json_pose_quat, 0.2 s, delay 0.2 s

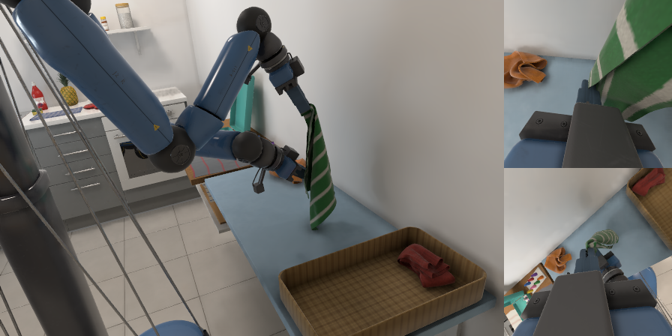R 573 -103 340, 49 0 -87, -43 -87 -24, 3. L 593 -64 131, 79 16 -60, 4 -98 -21, 2. Base. Camera 199 -833 540, 27 88 -40, 94 -34 -11
{"right": {"position": [0.573, -0.103, 0.340], "rotation": [0.065, -0.935, 0.248, -0.243], "gripper": 0.003}, "left": {"position": [0.593, -0.064, 0.131], "rotation": [0.102, -0.894, 0.028, -0.436], "gripper": 0.002}, "base": [0.000, 0.000, 0.000]}

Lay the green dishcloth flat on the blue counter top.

{"right": {"position": [0.577, -0.107, 0.339], "rotation": [0.059, -0.940, 0.232, -0.241], "gripper": 0.004}, "left": {"position": [0.595, -0.047, 0.142], "rotation": [0.096, -0.904, 0.086, -0.409], "gripper": 0.000}}
